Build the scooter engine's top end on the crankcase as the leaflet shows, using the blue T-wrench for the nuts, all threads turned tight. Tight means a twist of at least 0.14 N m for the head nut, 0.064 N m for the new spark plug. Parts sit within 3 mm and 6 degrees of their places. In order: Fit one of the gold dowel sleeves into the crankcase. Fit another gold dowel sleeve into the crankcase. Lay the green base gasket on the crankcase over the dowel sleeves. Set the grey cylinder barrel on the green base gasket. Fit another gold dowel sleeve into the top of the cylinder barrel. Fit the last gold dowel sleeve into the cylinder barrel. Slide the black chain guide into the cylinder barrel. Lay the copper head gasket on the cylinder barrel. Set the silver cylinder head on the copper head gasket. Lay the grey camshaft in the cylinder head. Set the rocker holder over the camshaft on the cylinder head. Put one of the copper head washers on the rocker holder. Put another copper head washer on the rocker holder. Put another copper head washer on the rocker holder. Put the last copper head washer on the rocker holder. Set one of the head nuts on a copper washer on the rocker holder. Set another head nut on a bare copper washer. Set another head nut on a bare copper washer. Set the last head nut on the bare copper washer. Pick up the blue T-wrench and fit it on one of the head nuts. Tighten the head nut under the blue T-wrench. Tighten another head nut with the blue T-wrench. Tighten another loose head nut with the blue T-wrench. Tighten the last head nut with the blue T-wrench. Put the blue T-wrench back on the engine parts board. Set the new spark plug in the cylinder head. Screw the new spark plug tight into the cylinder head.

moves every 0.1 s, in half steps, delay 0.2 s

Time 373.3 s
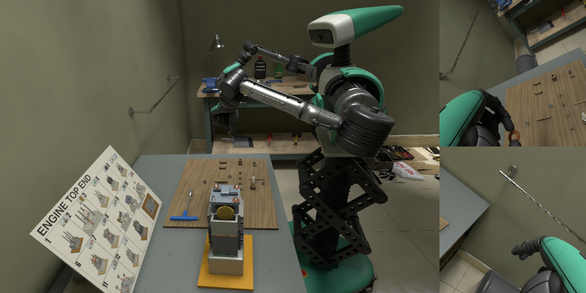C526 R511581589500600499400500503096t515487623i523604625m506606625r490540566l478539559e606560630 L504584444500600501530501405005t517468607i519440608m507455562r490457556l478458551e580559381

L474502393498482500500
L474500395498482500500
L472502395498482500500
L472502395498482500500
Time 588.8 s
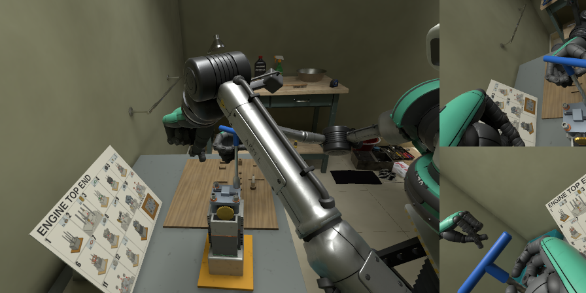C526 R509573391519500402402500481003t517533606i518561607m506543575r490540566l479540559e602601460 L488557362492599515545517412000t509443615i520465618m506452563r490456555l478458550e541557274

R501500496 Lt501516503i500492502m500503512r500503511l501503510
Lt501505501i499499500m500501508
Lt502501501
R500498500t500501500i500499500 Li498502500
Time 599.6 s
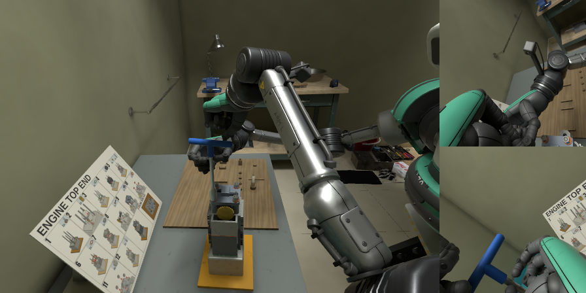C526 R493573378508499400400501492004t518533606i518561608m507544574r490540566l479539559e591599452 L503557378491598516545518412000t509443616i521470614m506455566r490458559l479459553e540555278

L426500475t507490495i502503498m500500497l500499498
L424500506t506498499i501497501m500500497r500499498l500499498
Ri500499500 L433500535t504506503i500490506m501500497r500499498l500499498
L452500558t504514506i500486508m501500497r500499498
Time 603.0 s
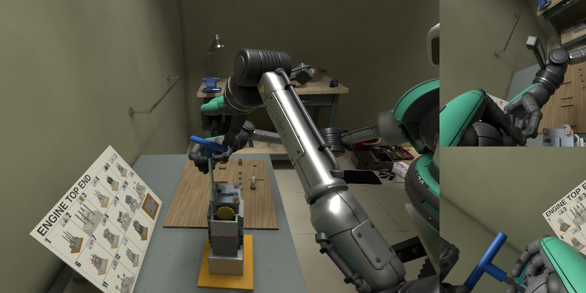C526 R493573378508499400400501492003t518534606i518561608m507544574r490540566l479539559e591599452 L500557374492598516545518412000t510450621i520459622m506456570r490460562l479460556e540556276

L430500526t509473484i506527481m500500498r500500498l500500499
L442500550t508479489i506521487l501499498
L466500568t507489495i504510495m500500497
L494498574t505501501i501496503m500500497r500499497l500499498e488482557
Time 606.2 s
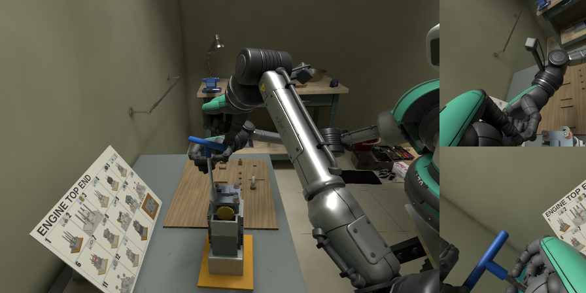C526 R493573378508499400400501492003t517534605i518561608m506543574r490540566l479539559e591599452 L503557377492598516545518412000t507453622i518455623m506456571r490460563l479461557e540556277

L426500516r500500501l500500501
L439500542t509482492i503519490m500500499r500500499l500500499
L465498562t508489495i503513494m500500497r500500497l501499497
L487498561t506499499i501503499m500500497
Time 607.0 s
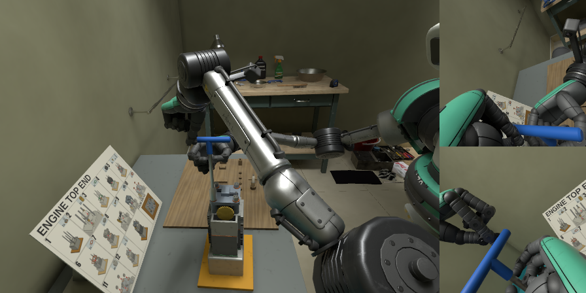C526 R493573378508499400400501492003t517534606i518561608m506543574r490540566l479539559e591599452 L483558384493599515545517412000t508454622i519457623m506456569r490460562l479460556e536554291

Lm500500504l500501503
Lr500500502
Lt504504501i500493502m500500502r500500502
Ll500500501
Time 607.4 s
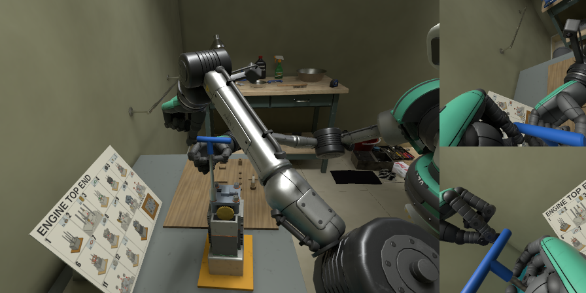C526 R493573378508499400400501492003t517534607i518561608m507543574r490540566l479539559e591599452 L483558383492598516545517412000t508454622i519455624m506456572r490459564l479461558e536554291

Rm499501501 Li501494502
Rm499500500 Lt504502501i501495502
Lt503502501m500500499r500500499
Ll500500499
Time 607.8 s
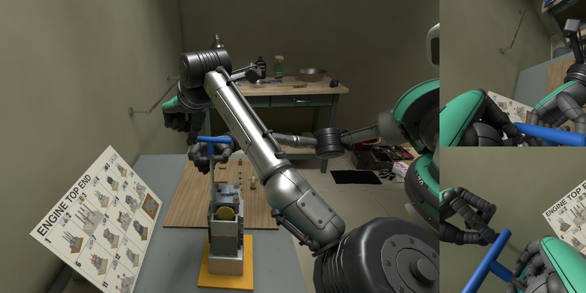C526 R493573378508499400400501492003t517534607i518560608m506543574r490540566l479539559e591599452 L483558383492598516545517412000t509454622i520455624m506456574r490459566l479461559e536554291

hold
Li501495502
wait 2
L504500509
Rm500500501 L506500519
L511498524
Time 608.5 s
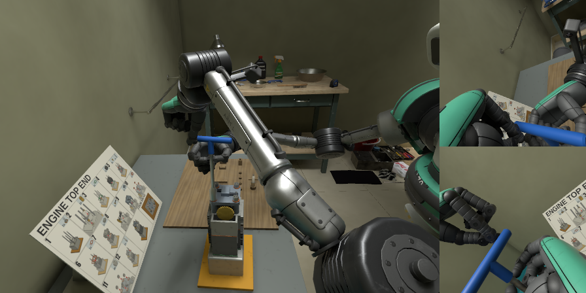C526 R493573378508499400400501492003t517534607i518560608m506543574r490540566l479539559e591599452 L483558384492598516545518412000t509454622i521454624m506456573r490460565l478461558e536554292

L513498524e500488508
Li501495502e500490502
Rm500501500
L502500502
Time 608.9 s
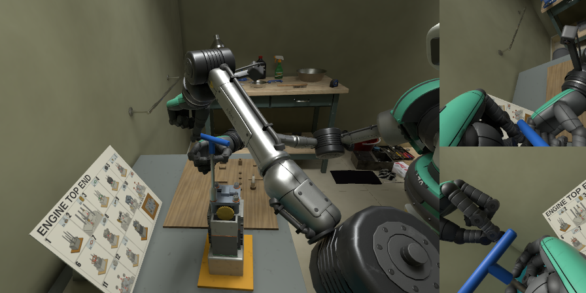C526 R493573378508499400400501492003t517533607i518560608m506543575r490540566l479539559e591599452 L485557388492598516545517412000t509454622i521454624m506456573r490460565l478461558e535552294

Rt500500499 Lm500500499
hold
hold
hold
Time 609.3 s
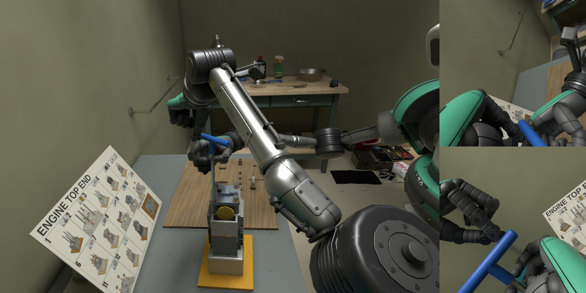C526 R493573378508499400400501492004t517533606i518560608m506544574r490540566l479539559e591599452 L485557388492598516545518412000t509455622i521454624m506456572r490460565l478461558e535552294

hold
L508500509
L515500515
L521500516t502503500
Rt501501500 L523500516
L516500511t502502500i501496501r500500499
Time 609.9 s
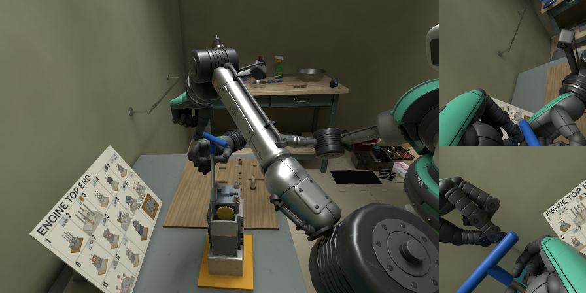C526 R493573378508499400400501492004t517533606i518560608m506544574r490540566l479539559e591599452 L487558390492598516545518412000t509455622i521454624m506456572r490460565l478461558e535552294

Lt502500500i501497501m500500499r500500498l501499498
Rt500502499 L507498507m500500498r500500497
Rt500503499 Lm500500497l500499498
Rt500503498 L505498503r499499498
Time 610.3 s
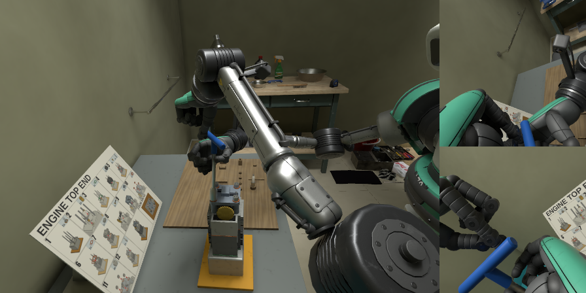C526 R493573378508500400400501492005t518532607i518560608m506544574r490540566l479539559e591599452 L488558391492598516545518412000t509455621i521456623m506456571r491460563l479460557e535552294

Rt500504498 L493496497l500500499
L482492489
L481468483
L485446474
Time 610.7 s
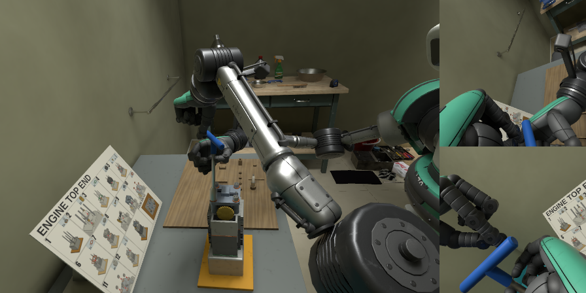C526 R493573378508500400400501492004t518533607i518560608m506544574r490540566l479539559e591599452 L487557390492598516545518412000t509455621i521455624m506456569r490459561l478460555e535552294

R500500500500504500500t499500500 L496450448
R502498500500512500500t500498501 L507470417m500500499
R502498498502520500500t500498501 L512484402
R502500500502526500500e523484536 L513492406
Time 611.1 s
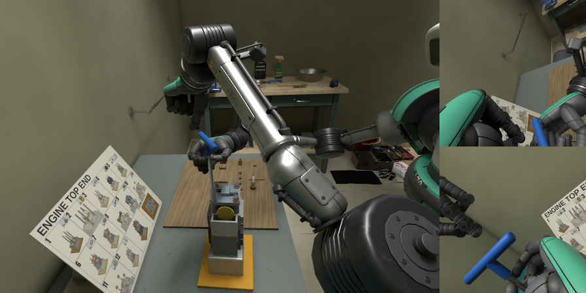C526 R493573378504499400400501496002t517535606i518560608m506544574r490540566l479539559e592599453 L485548379492598516545518412000t509455621i521455624m506456568r490459561l478460555e537550289

R502500502500530500500 L511496427
R503500504500530500500 L507498452
R505500503500526500500e513466534 L504500477
R506498499498520500500 L500500492
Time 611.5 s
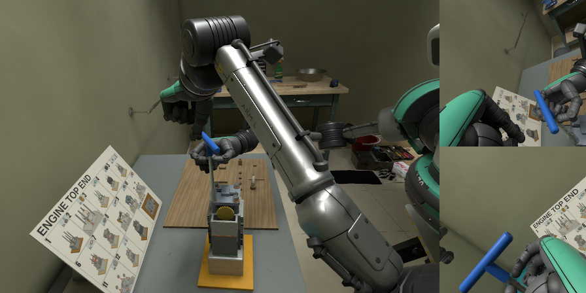C526 R492574378483501402402501517004t518533607i518561608m506544574r490540566l479539559e597593462 L488547363492598516545518412000t509455621i521455624m506456568r490459561l478460555e540552277

R504498497498518500500 Le502494498
R500500500500516500500 L500498500
R498500502500514500500
R498500502500508500500
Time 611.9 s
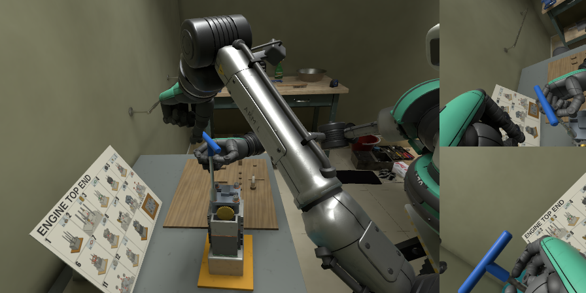C526 R492573379469500405405501531004t518533607i518561608m506544574r490540566l479539559e599599459 L488547362492598516545517412000t509455621i521454624m506456568r490459561l478460555e541552276

R500500502500504500500
hold
hold
hold
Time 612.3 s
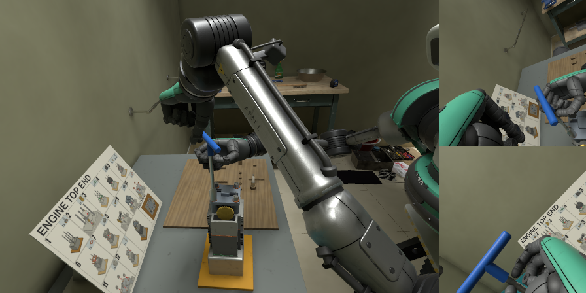C526 R492573379465500406406501535004t518533607i518561608m506544574r490540566l479539559e600603457 L488547362492598516545517412000t509455621i521454624m506456568r490459561l478460555e541552276

R499500496
R499500494
hold
hold
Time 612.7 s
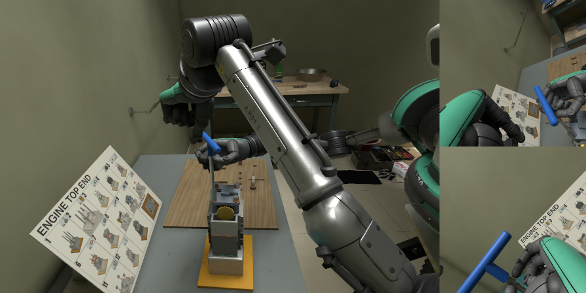C526 R492573378465500406406501535004t518533607i518561608m506544574r490540566l479539559e600603456 L488547362492598516545517412000t509455621i521454624m506456568r490459561l478460555e541552276

Rt500503500i500497500
Rt500505500i501495500
Lt502500501
Rt500501500i500499500
Rt501506495i501493495m500499499r500500499l500500499
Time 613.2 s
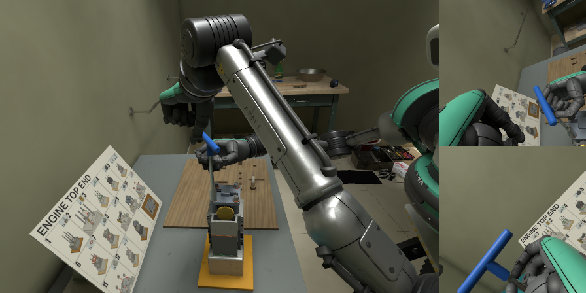C526 R492573378465500406406501535000t518536607i519557608m506544574r490540566l479539559e599603456 L488547362492598516545517412000t509455621i521454624m506456568r490459561l478460555e541552276

Rt502514490i503485490m500500497r500500497l500500497 Lt502501500i500497501m500500501
R500498500t503520486i505481486m500500497l501500497 Li500496501
R500494500t502518488i504482488m500500497r500500497 Li500497501m500500502r500500501l501500501
R502490500t502518489i504481488m500500497r500500497l501501498 Lm500500501
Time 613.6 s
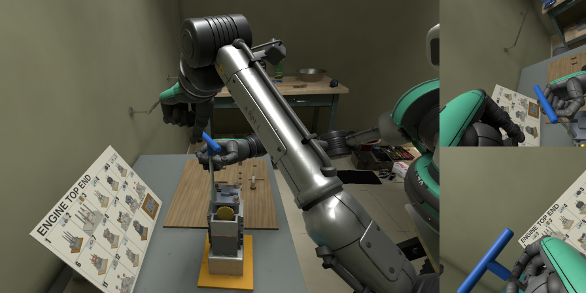C526 R492573378465500406406501535000t518539604i519555606m506544572r490540563l479539557e599603456 L488547362492598516545517412000t509455621i521454624m506456569r490459561l478460555e541552276

R502490500m500500497l501501498 Li501497501m500500499r501500500l501500500
Rm500500497r500500497l500500498 Lm500500499r500500499l500500499
Rt503518489i504481486m500500497l500500498
Rm500500497r500501497l500500498
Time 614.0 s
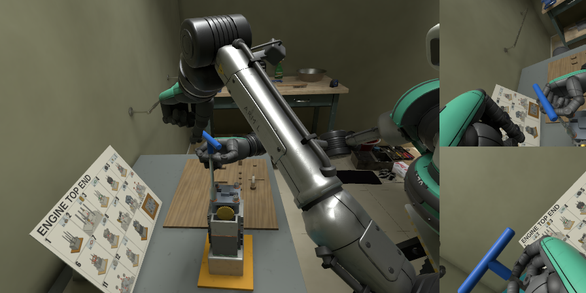C526 R492572378465500406406501535000t518539604i519555607m506544568r490540560l479540554e599603456 L488547362492598516545517412000t509455621i521455624m506456569r490459561l479460555e541552276

R500496500
R500488500m500500497r500501498l500501498
R502480500
R502472500
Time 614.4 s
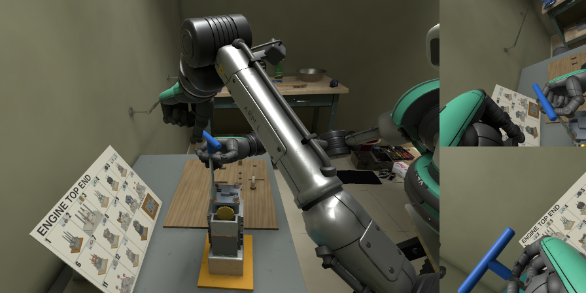C526 R492572378465500406406501535000t518539604i519555607m506544565r490541558l479540552e599603456 L488547362492598516545517412000t509455621i521455624m506456569r490459561l478460555e541552276

R502470500m500501499r499501499l500501499e491484508
R502480500e495486507
Re498494502
Rt504518490r500502499
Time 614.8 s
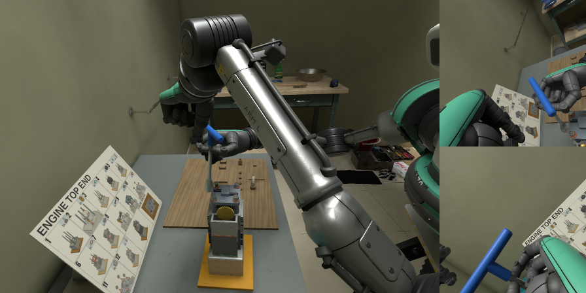C526 R492566378465500406406501535000t517539604i519555607m506545563r490542556l478541551e597600457 L488547362492598516545517412000t509455621i521455624m506456569r490459561l478460555e541552276

hold
hold
Le494514509
Le486534525
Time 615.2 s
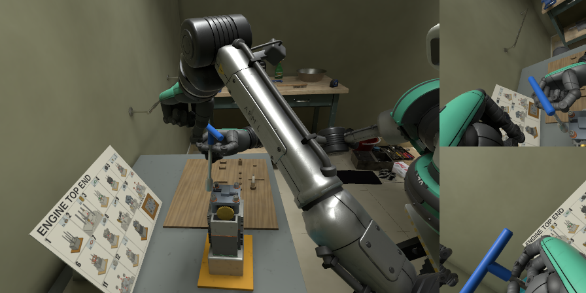C526 R492566378465500406406501535000t517539604i519555607m506545562r490543555l478542550e597600457 L488547362492598516545517412000t509455621i521455624m506456569r490459561l478460555e541552276

Le484544534
Le486538535
L502502502e487540539
Le488538543
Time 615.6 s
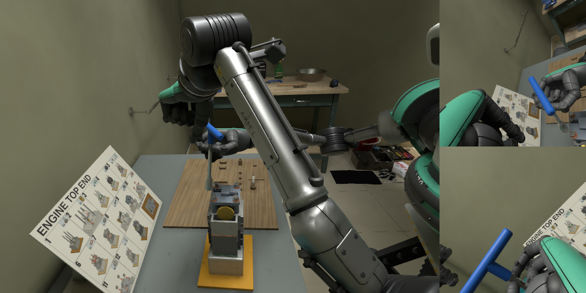C526 R492566378465500406406501535000t517539604i519555607m506545562r490543555l478542550e598600457 L488547362492598516545518412000t509455621i521455624m506456569r490459561l478460555e538560282

L502498502498502500500e489536549
Le491534551
hold
hold
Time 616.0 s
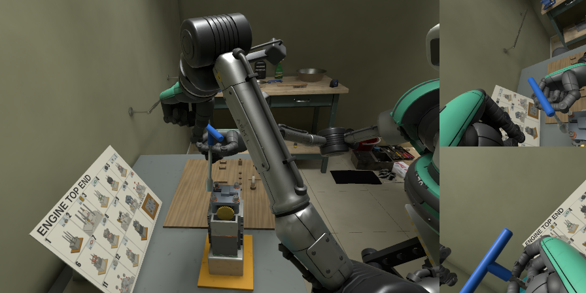C526 R492566378465500406406501535000t517539604i519555607m506545562r490543555l478542550e597600457 L488547362493598516544518412000t509455621i521455624m506456569r490459561l478460555e536566290

L502498498i500497501
hold
hold
R500478502 L502512491500492498500
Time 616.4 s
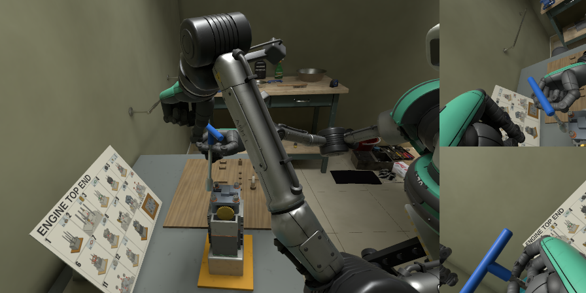C526 R492566378465500406406501535000t517539604i519555607m506545562r490543555l478542550e597600457 L488547362492599515544517412000t509455621i521454624m506456569r490459561l478460555e535568293

R501458504502500500500 L505526481497486496500
R506452509512498498500 L508542466495478497500
R510458520524494496500 L510554455493472495500
R514470530531494494500 L511562449493468493500
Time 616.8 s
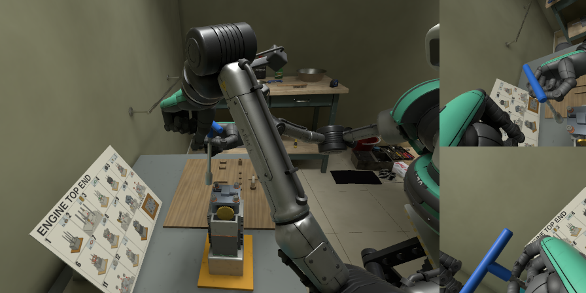C526 R492560379466503406406500534000t517539604i519555607m506545562r490543555l478542550e595596459 L488552358493599513553515417000t509455621i521454624m506456569r490459561l478460555e537572289

R513484534535494491500 L511564449493466493500e524540457
R513492534537492491500 L509566449491464494500
R513492534537492491500 L509564449490464492500
R514492532535492493500 L509562449492466491500i501497501
